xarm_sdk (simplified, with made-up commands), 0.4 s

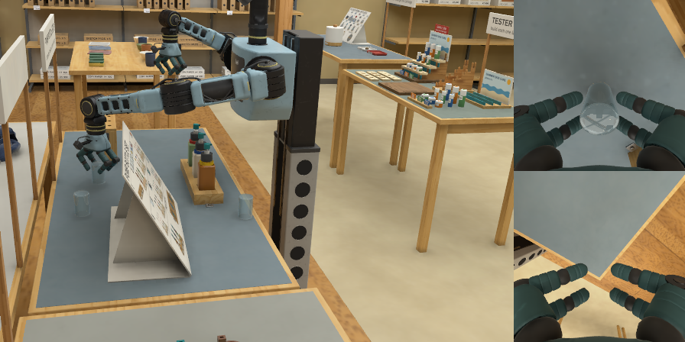R 295 -407 251, 0 0 -100, 58 -82 0, 25, tips 19 -21 109, 19 21 109, -19 21 109, -19 -21 109. L 579 59 34, 0 1 -100, 71 -70 -1, 37, tips 19 27 111, 19 -27 111, -19 -27 111, -19 27 111. Base. Camera 543 1877 728, -25 -90 -35, -97 24 5
right.set_servo_cartesian([295.5, -407.2, 250.7, 180.0, 0.2, 35.4])
right.set_gripper_position(194)
right.move_thumb(18.6, -20.8, 109.0)
right.move_index(18.6, 20.9, 108.8)
right.move_middle(-18.6, 20.7, 109.2)
right.move_ring(-18.6, -20.8, 109.1)
left.set_servo_cartesian([578.5, 58.7, 34.4, -179.7, -0.1, 45.5])
left.set_gripper_position(285)
left.move_thumb(18.6, 27.0, 111.2)
left.move_index(18.6, -26.7, 111.0)
left.move_middle(-18.6, -26.5, 111.0)
left.move_ring(-18.6, 26.7, 111.1)
base.move(0.0, 0.0, 0.0)

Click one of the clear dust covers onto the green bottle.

right.set_servo_cartesian([295.4, -407.3, 250.6, 180.0, 0.2, 35.4])
right.set_gripper_position(197)
right.move_thumb(18.6, -20.7, 109.0)
right.move_index(18.6, 21.0, 108.4)
right.move_middle(-18.6, 20.9, 109.3)
right.move_ring(-18.6, -21.0, 109.2)
left.set_servo_cartesian([578.4, 58.5, 33.8, -179.8, -0.2, 45.5])
left.set_gripper_position(183)
left.move_thumb(18.6, 19.3, 109.4)
left.move_index(18.6, -19.4, 109.4)
left.move_middle(-18.6, -19.2, 109.4)
left.move_ring(-18.6, 19.3, 109.5)
base.move(0.1, 0.0, 0.0)
